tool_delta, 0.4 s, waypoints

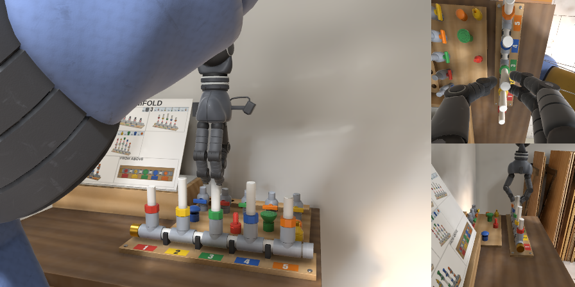R -1 162 711, 0 100 0, -29 0 -96, 22, tips 0 -23 176, 15 22 178, -15 21 178. Camera 1168, 0 14 99, 100 1 0

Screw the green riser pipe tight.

R498501500500500413501t500500500i500500500m500499500
